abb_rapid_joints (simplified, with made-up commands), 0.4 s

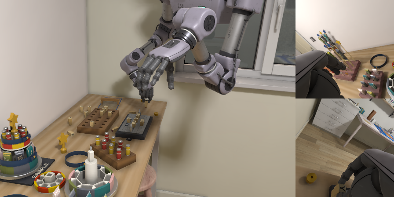R joints -46 34 117 65 -78 -109, 63 -307 102, -3 3 -100, -39 92 4, 3, tips 14 34 124, 21 59 126, 5 44 68, -11 40 60, -27 38 55. L joints 3 -4 138 -3 -94 -3, 439 260 394, 17 0 -99, -99 0 -17, 96, tips 15 12 123, 26 -105 124, 5 -106 125, -16 -106 122, -40 -102 103. Torso joints 749. Base. Camera 905 868 620, -55 -76 -33, -82 57 5
T_ROB_R: MoveAbsJ [-45.8,34.1,117.0,64.8,-78.1,-108.8], v10, fine, tool0;
T_ROB_R: g_MoveTo 2.7;
T_ROB_R: Set_thumb [13.6,33.6,124.3];
T_ROB_R: Set_index [21.5,58.9,125.5];
T_ROB_R: Set_middle [5.0,43.8,67.9];
T_ROB_R: Set_ring [-11.4,40.1,60.1];
T_ROB_R: Set_little [-27.2,37.8,54.5];
T_ROB_L: MoveAbsJ [3.0,-4.4,138.0,-3.2,-94.2,-3.2], v10, fine, tool0;
T_ROB_L: g_MoveTo 96.0;
T_ROB_L: Set_thumb [15.0,12.0,123.1];
T_ROB_L: Set_index [25.9,-105.4,124.4];
T_ROB_L: Set_middle [5.0,-106.2,125.3];
T_ROB_L: Set_ring [-16.1,-106.3,121.7];
T_ROB_L: Set_little [-39.7,-102.0,103.2];
Set_torso [749.5];
Set_base [0.0,0.0,0.0];

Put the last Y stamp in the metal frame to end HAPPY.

T_ROB_R: MoveAbsJ [-50.0,39.8,120.1,70.9,-52.6,-82.6], v150, fine, tool0;
T_ROB_R: g_MoveTo 0.0;
T_ROB_R: Set_thumb [17.0,49.2,119.4];
T_ROB_R: Set_index [20.5,44.1,119.9];
T_ROB_R: Set_middle [5.0,43.8,64.0];
T_ROB_R: Set_ring [-11.4,41.1,57.7];
T_ROB_R: Set_little [-27.2,39.0,52.0];
Set_base [0.1,0.2,0.0];
